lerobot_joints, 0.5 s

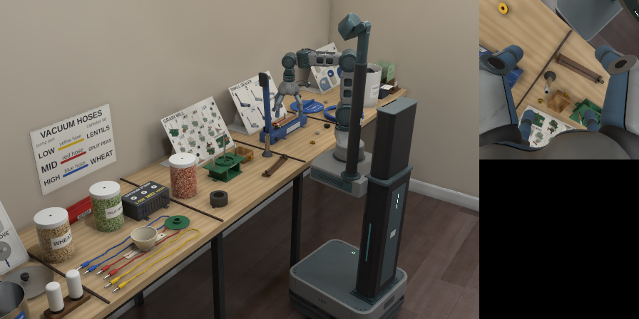R joints 48 -79 -6 106 1 80 -59, 425 28 281, 0 -1 -100, 2 100 -1, 149, tips 0 -84 157, 84 0 158, 0 84 158, -84 0 158. Torso joints 582. Base. Camera -1193 2016 1280, 63 -63 -45, -71 -70 -1
{"j1.pos": 48.1, "j2.pos": -79.3, "j3.pos": -5.9, "j4.pos": 106.2, "j5.pos": 1.0, "j6.pos": 80.0, "j7.pos": -58.9, "grip.pos": 93, "thumb_x.pos": 0.0, "thumb_y.pos": -84.1, "thumb_z.pos": 157.3, "index_x.pos": 83.8, "index_y.pos": 0.0, "index_z.pos": 157.9, "middle_x.pos": 0.0, "middle_y.pos": 83.8, "middle_z.pos": 157.9, "ring_x.pos": -83.8, "ring_y.pos": 0.0, "ring_z.pos": 157.9, "t1.pos": 582.1, "forward.pos": 0.0, "left.pos": 0.0, "turn_left.pos": 0.0}

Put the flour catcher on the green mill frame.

{"j1.pos": 37.6, "j2.pos": -74.6, "j3.pos": 9.2, "j4.pos": 103.1, "j5.pos": 0.3, "j6.pos": 67.6, "j7.pos": -34.5, "grip.pos": 93, "thumb_x.pos": 0.0, "thumb_y.pos": -84.3, "thumb_z.pos": 157.2, "index_x.pos": 84.8, "index_y.pos": 0.0, "index_z.pos": 157.8, "middle_x.pos": 0.0, "middle_y.pos": 84.8, "middle_z.pos": 157.8, "ring_x.pos": -84.8, "ring_y.pos": 0.0, "ring_z.pos": 157.8, "t1.pos": 582.1, "forward.pos": 0.0, "left.pos": 0.0, "turn_left.pos": 0.0}
